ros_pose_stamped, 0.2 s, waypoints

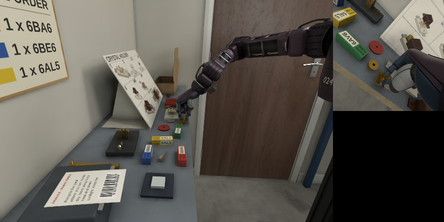R 493 -190 28, 0 0 -100, 100 -1 0, 2, tips 13 29 105, 13 49 105, 6 37 53, -8 35 48, -18 35 43. Base. Camera 511 456 310, 7 -93 -37, -100 -8 0
pose: {position: {x: 0.4925, y: -0.1899, z: 0.0280}, orientation: {x: -0.710, y: -0.704, z: 0.001, w: 0.001}}
gripper: {position: 0.0023}
thumb: {thumb_x: 0.0126, thumb_y: 0.0285, thumb_z: 0.1046}
index: {index_x: 0.0132, index_y: 0.0494, index_z: 0.1054}
middle: {middle_x: 0.0056, middle_y: 0.0374, middle_z: 0.0529}
ring: {ring_x: -0.0083, ring_y: 0.0349, ring_z: 0.0476}
little: {little_x: -0.0180, little_y: 0.0345, little_z: 0.0428}
base: {forward: 0.0000, left: 0.0000, turn_left: 0.000}

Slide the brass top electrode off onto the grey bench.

pose: {position: {x: 0.4925, y: -0.1899, z: 0.0174}, orientation: {x: -0.707, y: -0.707, z: -0.001, w: -0.001}}
gripper: {position: 0.0035}
thumb: {thumb_x: 0.0125, thumb_y: 0.0264, thumb_z: 0.1046}
index: {index_x: 0.0131, index_y: 0.0517, index_z: 0.1054}
middle: {middle_x: 0.0056, middle_y: 0.0367, middle_z: 0.0531}
ring: {ring_x: -0.0084, ring_y: 0.0350, ring_z: 0.0476}
little: {little_x: -0.0177, little_y: 0.0345, little_z: 0.0427}
base: {forward: -0.0001, left: 0.0001, turn_left: -0.001}
